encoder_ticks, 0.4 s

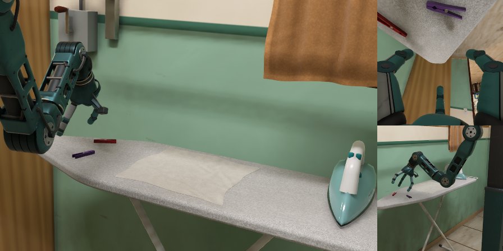R joints -16 22 110 -6 -91 -119, 538 193 984, 16 55 -82, -83 53 19, 119, tips 0 -69 153, 58 34 153, -58 34 153. Torso joints 707. Camera -460 -646 1321, 88 40 -26, 42 -90 6
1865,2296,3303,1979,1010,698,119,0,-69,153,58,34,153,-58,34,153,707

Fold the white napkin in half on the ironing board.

1974,2316,3273,2056,1004,600,91,0,-58,153,43,24,153,-43,25,153,707
